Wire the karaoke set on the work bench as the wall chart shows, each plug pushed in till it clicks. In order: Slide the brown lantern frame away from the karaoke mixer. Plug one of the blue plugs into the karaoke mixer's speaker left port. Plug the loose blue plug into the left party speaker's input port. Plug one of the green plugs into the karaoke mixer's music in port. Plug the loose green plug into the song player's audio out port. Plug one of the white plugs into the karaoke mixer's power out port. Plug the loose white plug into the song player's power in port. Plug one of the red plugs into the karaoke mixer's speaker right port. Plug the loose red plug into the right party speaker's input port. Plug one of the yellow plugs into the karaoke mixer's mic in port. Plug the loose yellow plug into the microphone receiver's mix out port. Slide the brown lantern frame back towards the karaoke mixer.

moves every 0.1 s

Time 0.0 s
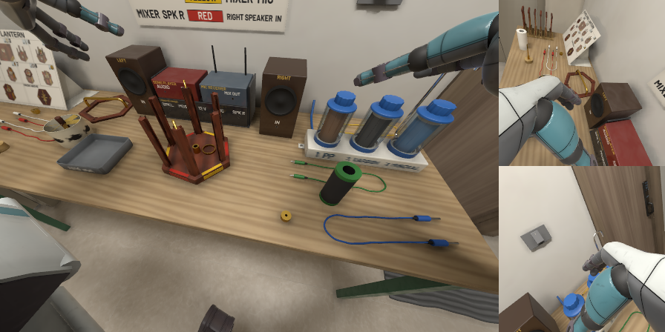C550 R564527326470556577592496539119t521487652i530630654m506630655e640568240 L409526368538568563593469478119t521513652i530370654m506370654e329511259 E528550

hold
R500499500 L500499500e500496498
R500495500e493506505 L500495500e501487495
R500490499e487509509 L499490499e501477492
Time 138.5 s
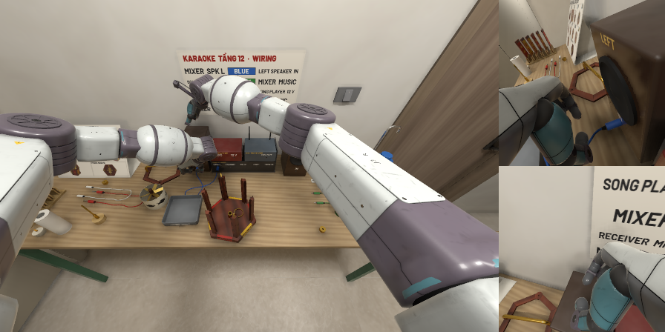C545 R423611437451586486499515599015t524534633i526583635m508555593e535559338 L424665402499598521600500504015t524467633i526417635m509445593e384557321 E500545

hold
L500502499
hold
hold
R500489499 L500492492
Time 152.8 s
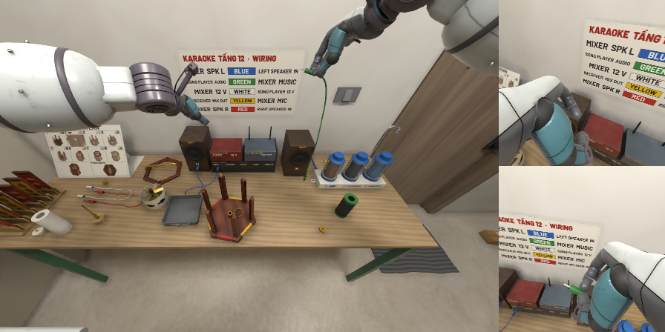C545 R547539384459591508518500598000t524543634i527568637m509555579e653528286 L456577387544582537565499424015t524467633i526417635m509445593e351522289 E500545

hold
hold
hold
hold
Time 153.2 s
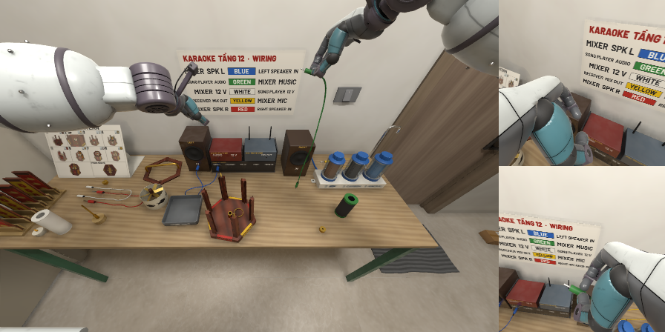C545 R547539384459591508518500598000t524543634i527568637m509555579e653528286 L456577387544582537565499424015t524467633i526417635m509445593e351522289 E500545

hold
hold
hold
hold
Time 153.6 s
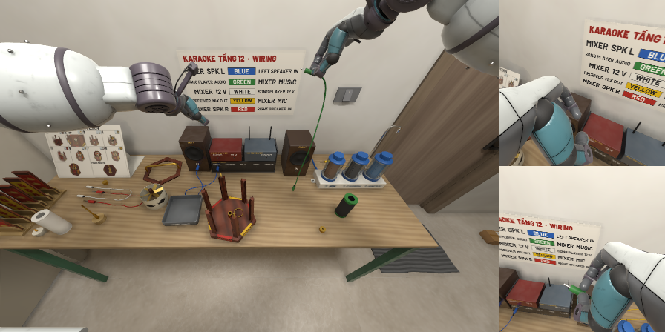C545 R547539384459591508518500598000t524543634i527568637m509555579e653528286 L456577387544582537565499424015t524467633i526417635m509445593e351522289 E500545

hold
hold
hold
hold
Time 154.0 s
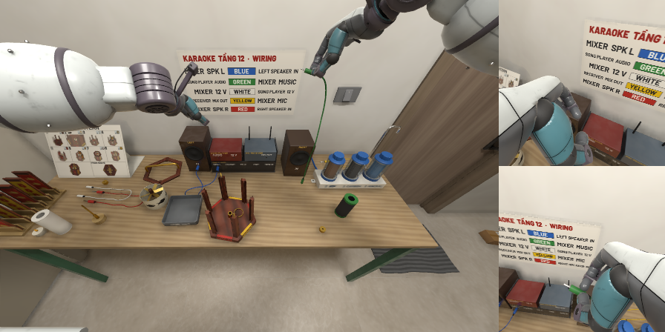C545 R547539384459591508518500598000t524543634i527568637m509555579e653528286 L456577387544582537565499424015t524467633i526417635m509445593e351522289 E500545

hold
hold
hold
hold
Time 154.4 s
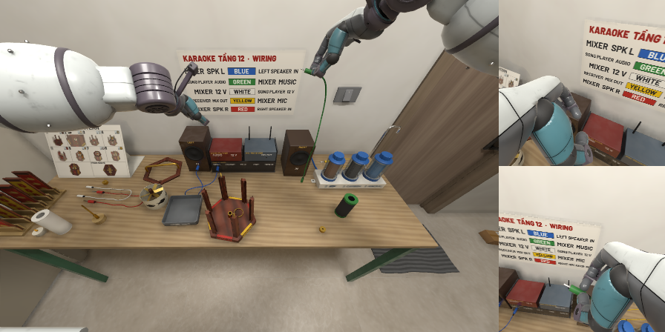C545 R547539384459591508518500598000t524543634i527568637m509555579e653528286 L456577387544582537565499424015t524467633i526417635m509445593e351522289 E500545

hold
hold
hold
hold
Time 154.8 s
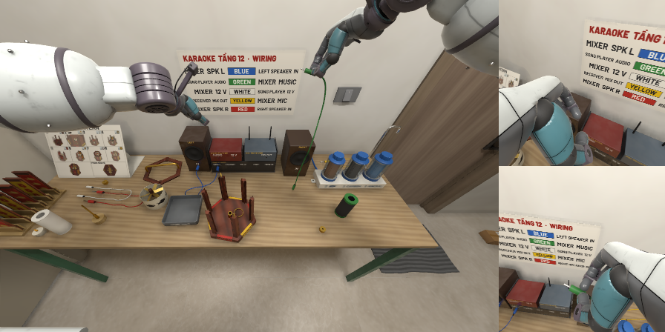C545 R547539384459591508518500598000t524543634i527568637m509555579e653528286 L456577387544582537565499424015t524467633i526417635m509445593e351522289 E500545

hold
hold
hold
hold
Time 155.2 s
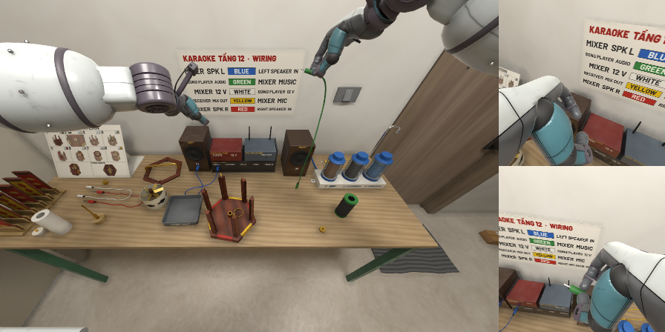C545 R547539384459591508518500598000t524543634i527568637m509555579e653528286 L456577387544582537565499424015t524467633i526417635m509445593e351522289 E500545

hold
hold
hold
hold
